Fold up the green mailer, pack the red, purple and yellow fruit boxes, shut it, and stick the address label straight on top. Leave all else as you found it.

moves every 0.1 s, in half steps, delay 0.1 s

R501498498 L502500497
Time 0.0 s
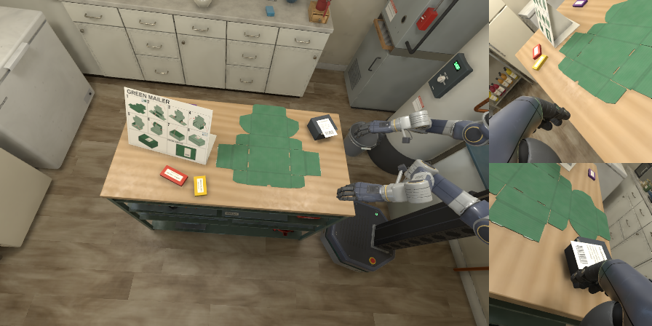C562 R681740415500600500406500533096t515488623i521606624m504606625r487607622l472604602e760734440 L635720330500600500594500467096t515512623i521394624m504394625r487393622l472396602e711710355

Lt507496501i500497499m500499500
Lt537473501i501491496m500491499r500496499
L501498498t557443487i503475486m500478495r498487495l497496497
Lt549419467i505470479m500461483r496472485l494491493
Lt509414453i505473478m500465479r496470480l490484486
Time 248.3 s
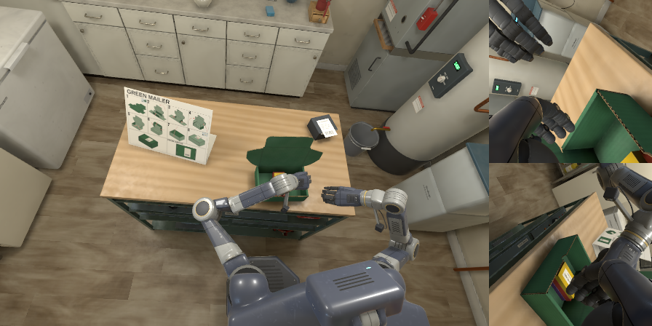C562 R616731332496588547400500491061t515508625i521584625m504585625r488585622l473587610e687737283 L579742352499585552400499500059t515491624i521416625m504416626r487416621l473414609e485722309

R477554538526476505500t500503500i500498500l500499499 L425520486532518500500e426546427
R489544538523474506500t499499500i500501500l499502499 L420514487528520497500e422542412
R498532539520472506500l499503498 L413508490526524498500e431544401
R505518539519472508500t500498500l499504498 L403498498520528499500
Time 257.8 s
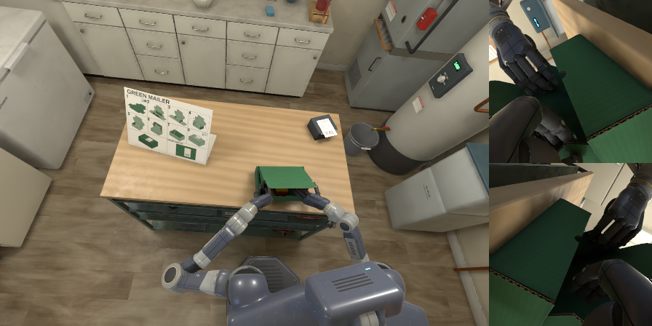C562 R595747351487525596401500487070t515504624i521589625m504589626r488590622l472601604e662775254 L545747348503523597400500504000t515460622i520448625m505449623r488450620l472448609e461752252

Rl500498501
Rl500497501 Li498525485m500503499
R501498498l500497502
Rl499497501
Rl499497501
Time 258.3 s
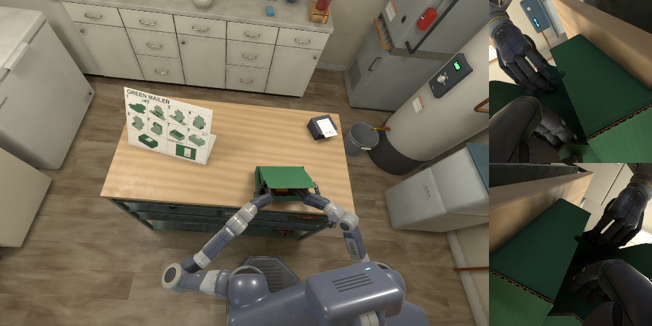C562 R595747351487525596401500487070t515504624i521589625m504589626r488590622l473594607e662775254 L545747348503523597400500504000t515461622i521449625m504449623r488450620l472448609e461752252

R501498498
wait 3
R501498498
hold
hold
R502498497
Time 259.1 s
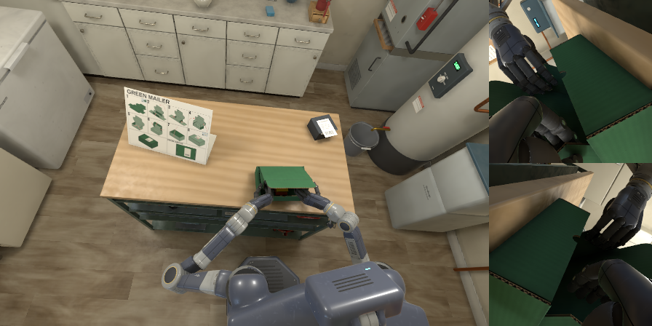C562 R595747351487525596401500487070t515504624i521589625m504589626r488590622l472591608e662775254 L545747348504523597400500504000t515461622i521449625m504449623r488450620l472448609e461752251

R504498483
R503500466 Lt502476489r500502499
R502500453
R506498448
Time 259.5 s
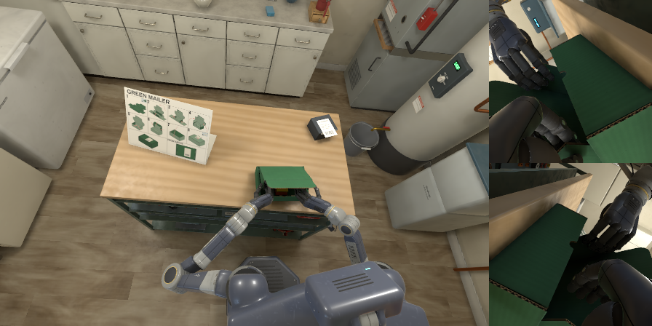C562 R595747346487524596401500487070t515504624i521589625m504589626r488590622l472591608e661776250 L545747348504523597400500504000t515461622i521449625m504449623r488450620l472448609e461752251

R529494457
R557488468
R568478481495502504500e567454465
R564468490491504511500e556460485
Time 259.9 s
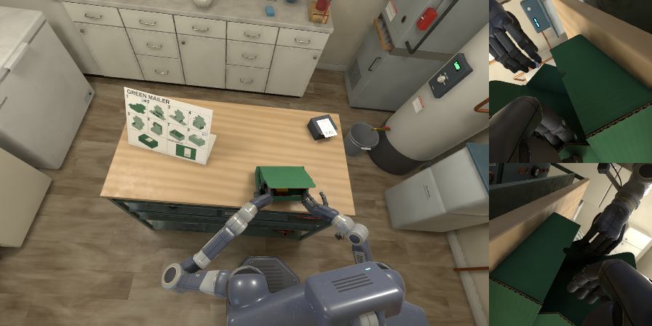C562 R603745338487525596401500487070t515504624i521589625m504589626r488590622l472591608e664773238 L545747348504523597400500504000t515461622i521449625m504449623r488450620l472448609e461752252

R541474496492504509500e528480497
Re507494500
hold
hold
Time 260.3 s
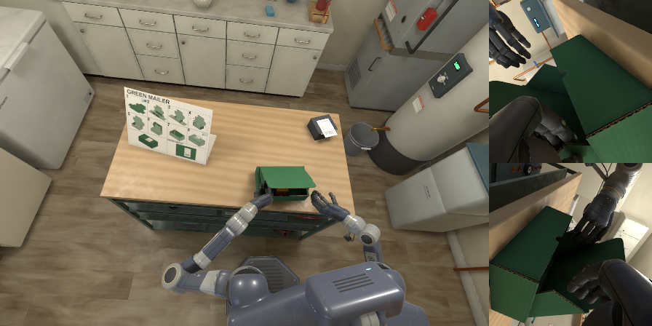C562 R610741337488529595401494489070t515504624i521589625m504589626r488590622l472591608e672767237 L545747348504523597400500504000t515461622i521449625m504449623r488450620l472448609e461752252

hold
hold
R503500499
R504500498 Li497525485m500502499r500502499
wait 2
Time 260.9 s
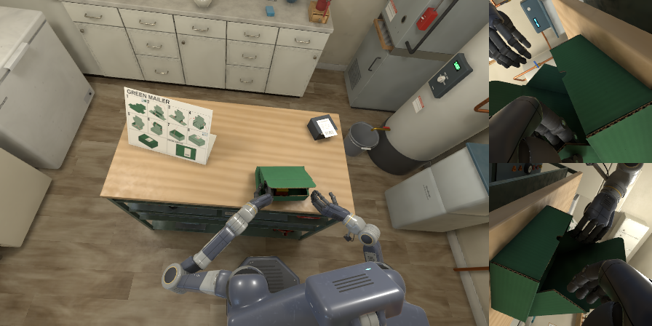C562 R611741337488529595401494490070t515504624i521589625m504589626r488590622l472591608e672767236 L545747348504523597400500504000t515461622i521449625m504449623r488450620l472448609e461752251

R516474501491506511500
R531448504481512521500
R531438504478514526500
R527438503478516526500
